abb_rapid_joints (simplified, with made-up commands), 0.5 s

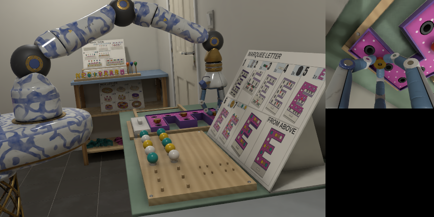R joints 1 60 -31 65 30 63 -115, 633 -169 30, 0 0 -100, 12 99 0, 19, tips 0 -17 146, 16 7 145, -15 11 146. Torso joints 516. Base. Camera -128 -1035 304, 51 83 -21, 84 -54 -7
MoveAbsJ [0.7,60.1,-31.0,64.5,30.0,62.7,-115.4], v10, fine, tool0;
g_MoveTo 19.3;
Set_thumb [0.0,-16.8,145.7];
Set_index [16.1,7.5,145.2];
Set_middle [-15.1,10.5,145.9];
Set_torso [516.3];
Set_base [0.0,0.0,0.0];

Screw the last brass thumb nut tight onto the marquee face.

MoveAbsJ [-4.3,63.7,-42.7,63.9,41.4,66.7,-52.0], v100, fine, tool0;
g_MoveTo 4.0;
Set_thumb [0.0,-5.4,140.6];
Set_index [-0.9,0.8,136.3];
Set_middle [0.5,-1.4,135.9];
